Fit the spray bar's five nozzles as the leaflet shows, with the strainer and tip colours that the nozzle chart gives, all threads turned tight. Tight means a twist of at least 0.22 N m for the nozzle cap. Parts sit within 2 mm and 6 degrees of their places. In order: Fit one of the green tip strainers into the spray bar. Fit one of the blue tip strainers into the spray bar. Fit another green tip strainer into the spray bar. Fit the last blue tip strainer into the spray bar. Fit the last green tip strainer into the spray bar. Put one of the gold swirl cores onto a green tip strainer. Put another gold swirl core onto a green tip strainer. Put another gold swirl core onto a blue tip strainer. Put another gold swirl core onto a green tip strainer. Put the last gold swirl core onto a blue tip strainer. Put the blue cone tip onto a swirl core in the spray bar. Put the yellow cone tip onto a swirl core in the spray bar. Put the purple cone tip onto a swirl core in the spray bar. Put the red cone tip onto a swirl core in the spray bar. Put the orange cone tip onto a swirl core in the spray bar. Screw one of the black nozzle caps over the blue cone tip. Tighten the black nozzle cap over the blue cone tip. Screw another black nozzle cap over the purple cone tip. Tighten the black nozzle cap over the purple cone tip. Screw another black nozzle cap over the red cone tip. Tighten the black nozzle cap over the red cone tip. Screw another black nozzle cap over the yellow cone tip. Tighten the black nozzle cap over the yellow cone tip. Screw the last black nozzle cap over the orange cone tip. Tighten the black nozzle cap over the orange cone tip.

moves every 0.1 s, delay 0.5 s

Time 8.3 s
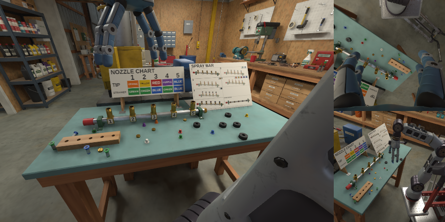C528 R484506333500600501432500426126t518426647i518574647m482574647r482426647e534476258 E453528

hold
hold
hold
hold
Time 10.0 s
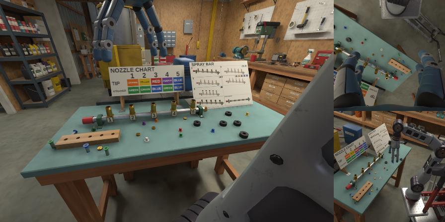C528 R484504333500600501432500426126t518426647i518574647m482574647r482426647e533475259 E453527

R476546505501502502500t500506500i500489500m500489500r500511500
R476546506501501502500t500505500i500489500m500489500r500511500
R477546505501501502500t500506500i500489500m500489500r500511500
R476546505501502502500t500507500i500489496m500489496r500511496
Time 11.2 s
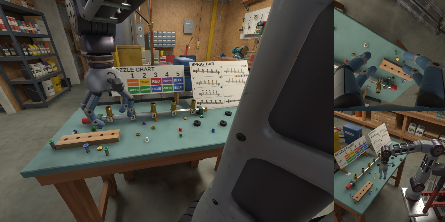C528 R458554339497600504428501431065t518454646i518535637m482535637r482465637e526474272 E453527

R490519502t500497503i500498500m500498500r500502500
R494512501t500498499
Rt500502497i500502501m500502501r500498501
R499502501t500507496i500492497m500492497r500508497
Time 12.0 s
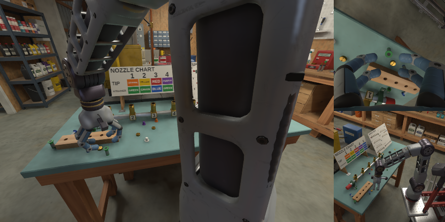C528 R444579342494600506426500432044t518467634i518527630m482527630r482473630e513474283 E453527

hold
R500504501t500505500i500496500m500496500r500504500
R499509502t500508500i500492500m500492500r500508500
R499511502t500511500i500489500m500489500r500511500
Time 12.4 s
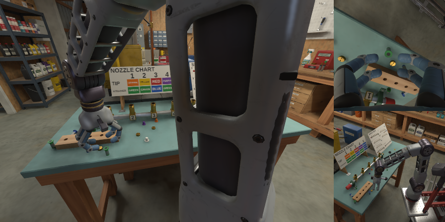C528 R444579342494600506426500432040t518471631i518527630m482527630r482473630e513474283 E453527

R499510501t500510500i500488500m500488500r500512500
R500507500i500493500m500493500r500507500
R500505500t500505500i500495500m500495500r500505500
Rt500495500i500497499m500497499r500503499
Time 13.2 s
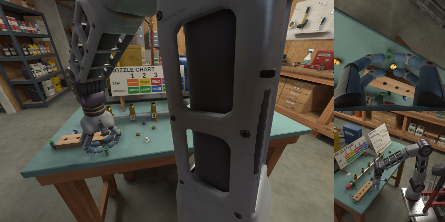C528 R444584342494600506426500432015t518485631i518516631m482515631r482485631e511475285 E453527

Rt500504500i500496500m500496500r500504500
Rt500505499i500494498m500497499r500503499
Ri500493497m500497499r500503499
hold
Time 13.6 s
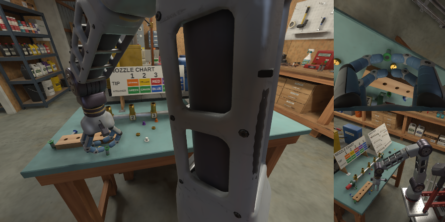C528 R444584342494600506426500432014t518481629i518511629m482510628r482490628e511475285 E453527

R500498499t500505498i500492496
R500492499
R506484505i500493496
R515479516500500499500t500504498i500495498m500499500r500501500
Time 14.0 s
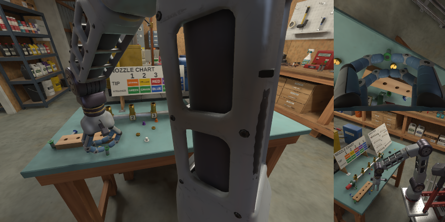C528 R444584343494600506426500432013t518482630i518511630m482507628r482493628e511475285 E453527

R524476527t500503498i500496498m500501500r500499500
R530476534499500499500i500497499m500501501r500499501
R534477538t500502498i500498499m500502501r500498501
R535478540499500499500
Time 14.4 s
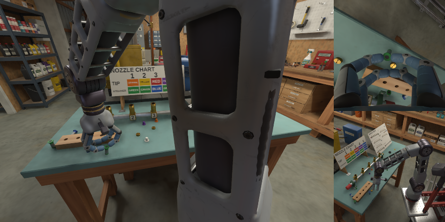C528 R444581343494600506426500432013t518482631i518511630m482507628r482493628e512474284 E453527

R535479541499500498500
R535481541i500497499m500499500r500501500
R536482541t500504498i500496498m500498499r500502499
R536482541500500499500i500495497m500497498r500503498
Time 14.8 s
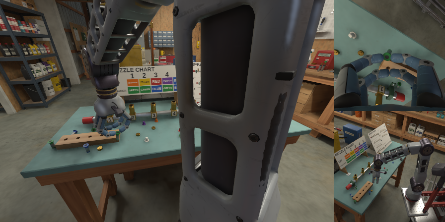C528 R456571355495600505426499432013t518482631i518511630m482508629r482492629e515474284 E453527

R536483542499500498500
R536484542t500506498i500493497m500496499r500504499
R537488542499500498500
R537492542i500493498m500497500r500503500
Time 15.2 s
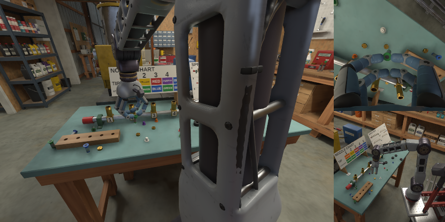C528 R470563372496600504426499432013t518482630i518511630m482508629r482492629e515475289 E453527

R537498543499500498500t500505498i500494498m500498500r500501500
R537502543t500504498i500495498m500499500
R534506540m500501500r500499500
R530506533500500499500t500503498i500496498
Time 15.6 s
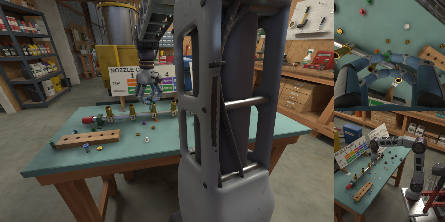C528 R485557389497600502426500432013t518482631i518511630m482506629r482494629e515476298 E453527

R522505524m500501500
R514503516500500499500t500503499i500497499
R507501509r500500501
R503501504t500502499r500499501
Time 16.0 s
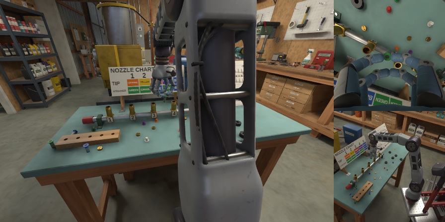C528 R498557404499600501426500432012t518483631i518511631m482507630r482493629e516479309 E453527

R501500501
hold
Rm500501501
hold
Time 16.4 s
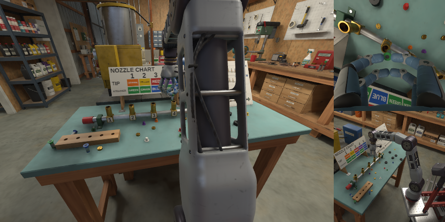C528 R506558413500600500426500432013t518483632i518511631m482508630r482492630e517483320 E453527

hold
R501502498503500495500
R502505497506500490500
R502510496505500491500
R501514498
R500514500
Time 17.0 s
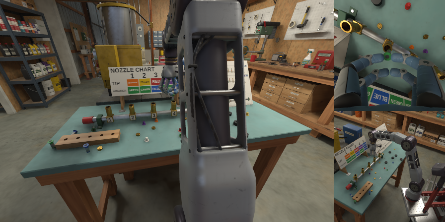C528 R507558413500600500426500432013t518482632i518511631m482508630r482492630e517483320 E453527

R500513500
R500510500
R500508500
R500505500
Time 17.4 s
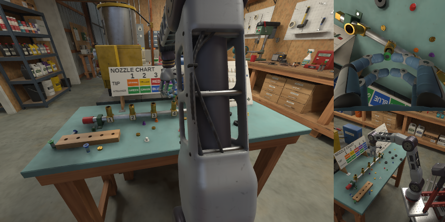C528 R508562413510599506427511433013t518482631i518511631m482509630r482492630e516482317 E453527

hold
hold
hold
Rt500501500i500499500
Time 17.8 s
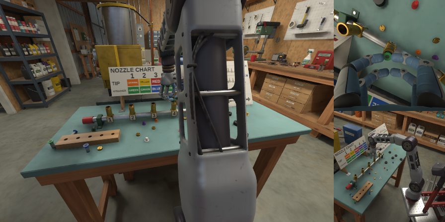C528 R508566413510599506427511433013t518482631i518511631m482509630r482492630e516483317 E453527

Rt500501500i500499500
Rt500499500i500501500m500501500r500499500
hold
Rt500498500i500502500m500502500r500498500
Rt500497499i500506499m500508500r500492500
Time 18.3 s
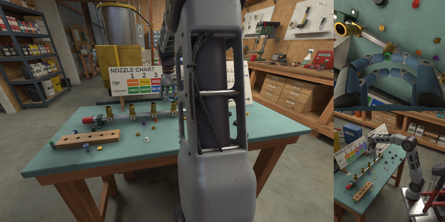C528 R508567413510599506427511433013t518482632i518511631m482509630r482492630e516483317 E453527

Rt500495499i500509499m500511500r500489500
Rt500494500i500510499m500512500r500488500
Rt500497500i500507500m500508500
Rt500500499
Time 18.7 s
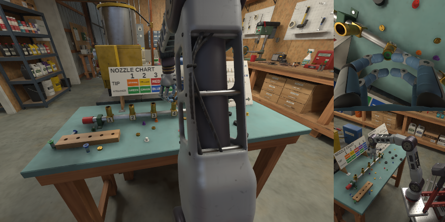C528 R508567413510599506427511433015t518481632i518512631m482509631r482491630e516483317 E453527

Rt500502499i500501500
hold
hold
hold
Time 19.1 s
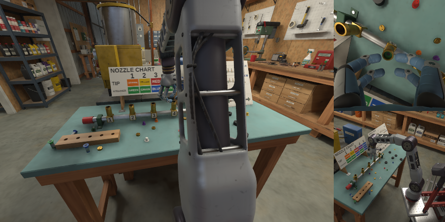C528 R508567413510599506427511433030t518476631i518521630m482521631r482479630e516483317 E453527

R493495495t500498500i500502500m500502500r500499500
R485490488500500501500t500495500i500505500m500505500r500495500
R473490478t500494500i500506500m500506500r500494500
R464496470500500502500
R456500464500500503500
R455502462500500503500
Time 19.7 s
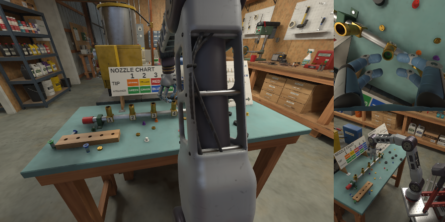C528 R508567412510599506427511433029t518478630i518522631m482523631r482477630e516483317 E453527

R454503462500500503500
R454503463500500503500
R455502463
R455502463499500503500
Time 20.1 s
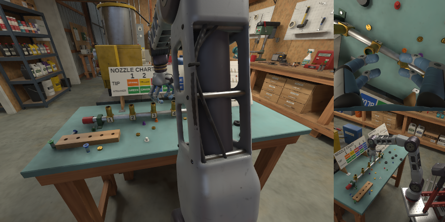C528 R494564401507600506427510433041t518472630i518528631m482528631r482472631e514479308 E453527

R455502463499500503500
R455503463499500503500
R455505463500500503500
R455507464500500503500
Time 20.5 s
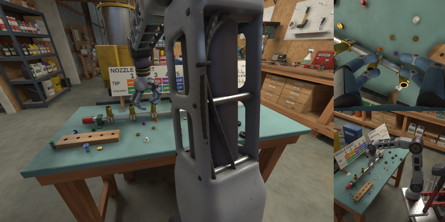C528 R475565386504600507426508433041t518471630i518529631m482529631r482471631e511477299 E453527

R456511464500500503500
R457515465499500503500
R458519465499500503500
R459521467499500503500
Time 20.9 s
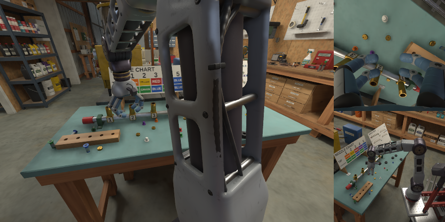C528 R457566371501600507426505433041t518471630i518529631m482529631r482471631e510476293 E453527

R464518471500500503500
R471515476
R481510484
R488506490
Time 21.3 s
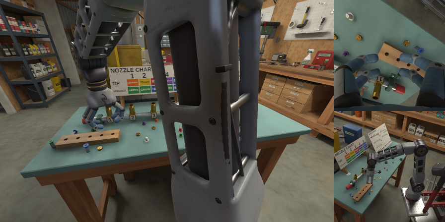C528 R439572356498600507426503433041t518471630i518529631m482529631r482471631e505476291 E453527

R494502495
R497501498500500501500
hold
hold
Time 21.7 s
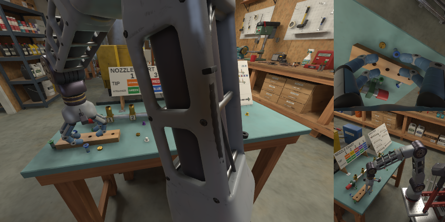C528 R427578346495600507426501433041t518471630i518529631m482529631r482471631e500477291 E453527

hold
R497506502
R494512504
R494514503499499500500
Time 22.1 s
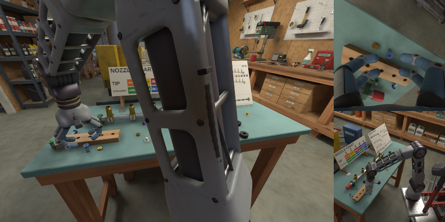C528 R425579345495600507426501433041t518471630i518529631m482529631r482471631e500477291 E453527

R497509501
R499506501
hold
hold
hold
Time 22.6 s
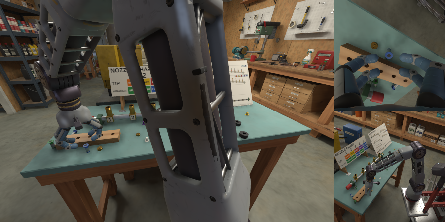C528 R424582346495600507426500433041t518471630i518529631m482529631r482471631e497478293 E453527

Rt500504500i500498500m500498500r500502500
Rt500507500i500495500m500495500r500505500
Rt500510500i500491500m500491500r500509500
Rt500510500i500489500m500489500r500511500
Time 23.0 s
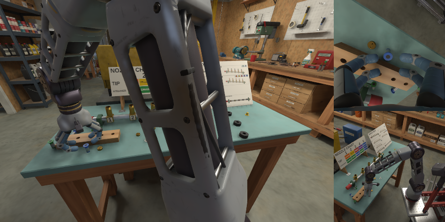C528 R423584346494600506426500432041t518471630i518529631m482529631r482471631e496479294 E453527

Ri500488500m500488500r500512500
Rt500505500i500495500m500495500r500505500
Rt500505500i500495500m500495500r500505500
Rt500495500i500498499m500498499r500501499
Rt500496499i500494497m500495498r500505498
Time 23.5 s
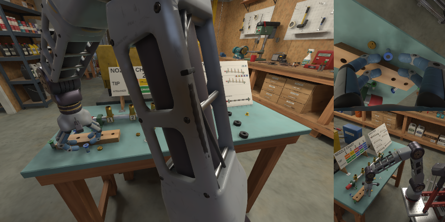C528 R423584346494600506426500432027t518479630i518523631m482523631r482477631e496479294 E453527

hold
Rt500503498i500493497m500493497r500507497
Rt500504499i500495499m500495499r500505499
Rm500496499
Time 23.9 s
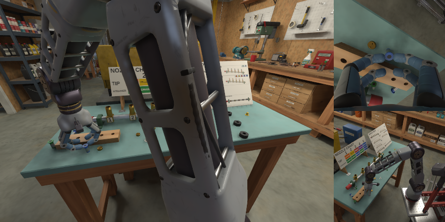C528 R423584346494600506426500432015t518485631i518516631m482515631r482485631e496479294 E453527

Rt500505499i500493498m500497500r500503500
Rt500506498i500491497m500496499r500504499
Rt500507498i500490496m500495498r500505498
R500498500
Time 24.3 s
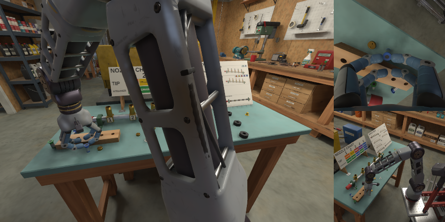C528 R423584346494600506426500432014t518481630i518511629m482509628r482491628e496479294 E453527

R501492499t500506498i500491496m500497499r500503499
R506482504t500505498i500493497m500499500r500501500
R515473514t500504498i500494497m500500501
R523468525t500503498i500495497m500501500r500499500
R529465531499500499500i500496497m500501500r500499500
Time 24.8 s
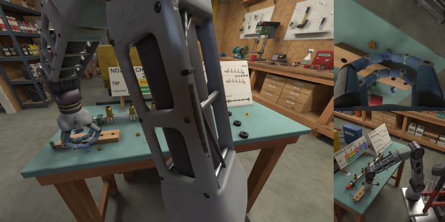C528 R423584346494600506426500432013t518482631i518511630m482506628r482494628e496479294 E453527

R532466534i500496498m500501500
R534468536499500499500t500502499i500497499r500499501
R535474538499500498500m500501501
R537480541499500498500r500499501
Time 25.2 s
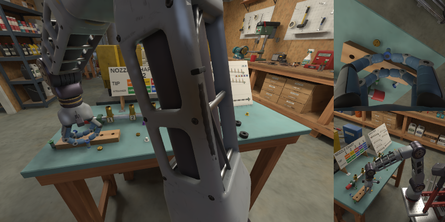C528 R427576349494600506426500432013t518482631i518511631m482507629r482493629e501477292 E453527

R539486542499500498500i500498499
R540489542m500501500
R540492543499500498500r500499500
R540495543
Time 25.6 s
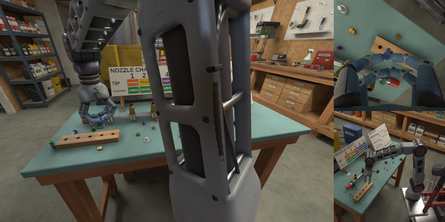C528 R438564361495600505426499432013t518482631i518511631m482508629r482492629e505476293 E453527

R540499543499500498500
R539502542499500498500
R536506540
R531507534499501499500
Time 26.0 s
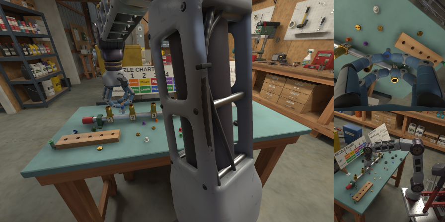C528 R456556380497600503426499432013t518482631i518511631m482509630r482491630e508478300 E453527

R524505525
R515504516500500499500i500497498
R508501509r500501500
R503501504
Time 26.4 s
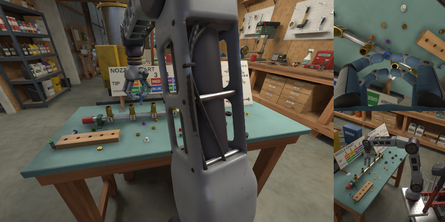C528 R470556395499600501427500432013t518482631i518511631m482509630r482491630e508480308 E453527

Rm500499500
R500500500
hold
hold
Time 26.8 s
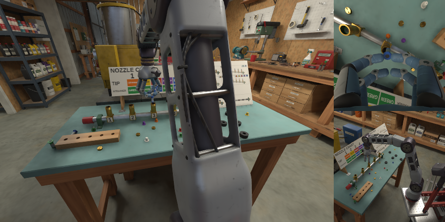C528 R481558407500600500426500432013t518482631i518511631m482509630r482491630e509483317 E453527

R499507499504500499500m500501500r500499500
R498513498507500498500i500498499
R497516498506500498500
R499514500
R500512500i500497499
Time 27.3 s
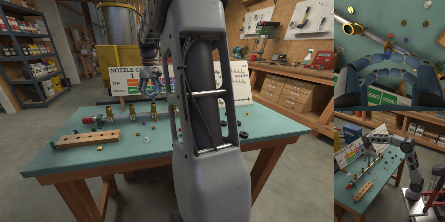C528 R481558407500600500426500432013t518482631i518511631m482508630r482492630e509483318 E453527

R500509500m500499500r500501500
R500506500
Ri500497498
hold
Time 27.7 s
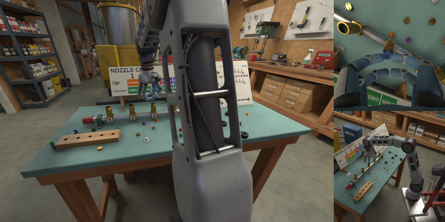C528 R480564407502600507426506433013t518482631i518511631m482509630r482491630e509482315 E453527

R500500500
Rm500501500r500499500
Ri500498499
hold
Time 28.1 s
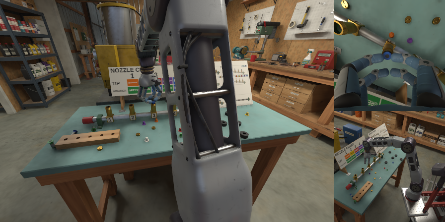C528 R481566407502600507426506433013t518482631i518511631m482508630r482491630e509482315 E453527

Rt500501499i500499499
Rt500499500i500499500m500499500r500501500
Ri500501500m500499500r500501500
Rm500501500r500499500
Rt500498500i500504500m500504500r500496500
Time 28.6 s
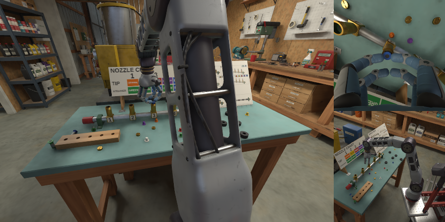C528 R481566407502600507426506433013t518482631i518511631m482509630r482491630e509482315 E453527

Rt500496500i500507500m500510501r500491501
Rt500494500i500510500m500512501r500488501
Rm500510501
Rt500499499m500506500r500493500
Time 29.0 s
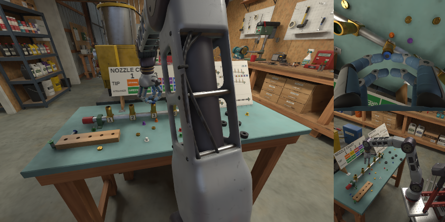C528 R481566407502600507426506433013t518482631i518511631m482508630r482491630e509482315 E453527

Rt500501499
Ri500501500
hold
hold
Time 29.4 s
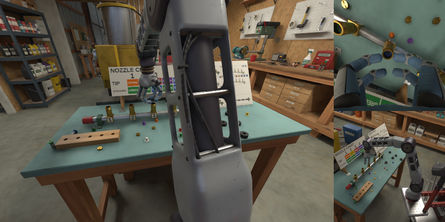C528 R481566407502600507426506433023t518478631i518517631m482516631r482484631e509482315 E453527

hold
R491498494
R480496488
R466492479500500501500
R457491474
R452490470
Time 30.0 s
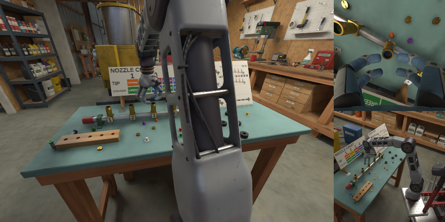C528 R481566407502600507426506433029t518477630i518522631m482522631r482477631e509482315 E453527

R450492470499500501500
R450496470499500502500
R450502470
R451508470500500502500
